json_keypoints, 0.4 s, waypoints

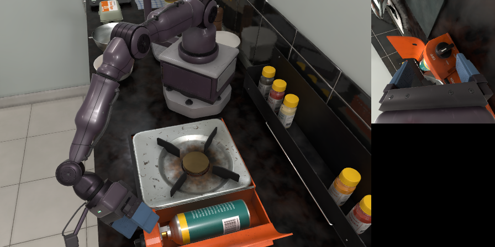R 535 154 1003, -7 81 -58, 5 -57 -82, 94. Camera 730 381 1603, -60 -35 -71, -51 86 0
{"arm": {"points": [543.4, 56.6, 1071.9, 531.7, 186.9, 1049.3, 537.4, 121.7, 956.3]}}

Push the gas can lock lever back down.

{"arm": {"points": [543.6, 51.9, 1078.2, 532.0, 182.4, 1056.0, 537.6, 117.1, 962.6]}}
